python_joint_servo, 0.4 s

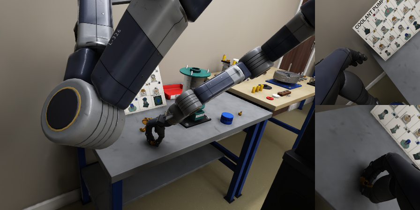R joints -6 40 -103 67 3 -55 88, 357 130 15, -1 0 -100, 91 42 -1, 8, tips 15 35 124, 24 59 125, 6 58 125, -10 43 56, -22 42 51. L joints 92 41 -67 127 47 -94 8, 383 330 336, 0 0 -100, -100 0 0, 96, tips 15 12 123, 21 -106 124, 4 -106 125, -13 -107 122, -28 -104 102. Torso joints 708. Base. Camera -222 424 491, 80 -40 -43, -41 -91 8
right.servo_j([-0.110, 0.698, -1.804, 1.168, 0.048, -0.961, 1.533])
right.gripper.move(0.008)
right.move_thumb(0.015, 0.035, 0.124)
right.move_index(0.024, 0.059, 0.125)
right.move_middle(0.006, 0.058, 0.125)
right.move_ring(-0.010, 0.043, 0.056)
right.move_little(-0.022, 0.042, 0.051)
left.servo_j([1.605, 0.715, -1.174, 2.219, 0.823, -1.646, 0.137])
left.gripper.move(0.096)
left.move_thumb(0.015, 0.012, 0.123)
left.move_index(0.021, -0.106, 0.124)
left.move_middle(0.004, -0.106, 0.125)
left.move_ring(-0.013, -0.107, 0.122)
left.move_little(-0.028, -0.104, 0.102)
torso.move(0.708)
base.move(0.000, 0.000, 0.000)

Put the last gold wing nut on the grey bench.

right.servo_j([-0.113, 0.697, -1.802, 1.163, 0.048, -0.958, 1.533])
right.move_thumb(0.015, 0.034, 0.124)
